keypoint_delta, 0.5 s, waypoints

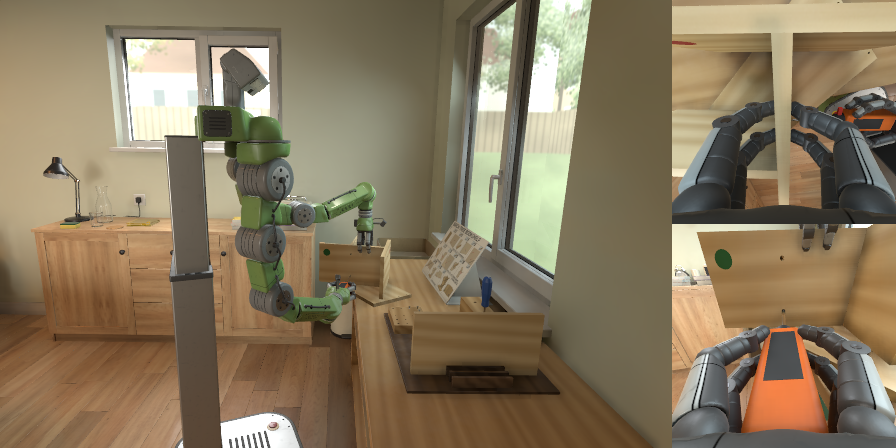R 40 578 1500, 23 5 97, 97 0 -23, 29, tips 19 -23 144, 18 23 144, -18 26 146, -18 -25 146. L 134 455 1637, 3 100 2, -25 3 -97, 7, tips 18 11 144, 18 -13 146, -18 -11 145, -18 12 144. Base. Camera 1362, 0 20 98, 100 -1 0

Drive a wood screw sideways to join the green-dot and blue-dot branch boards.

R505498515516500497486501504t500535482i500452471m500449468r500550468 L500525495496500502493502487t500468479i500549460m500546463r500453465 B500500500
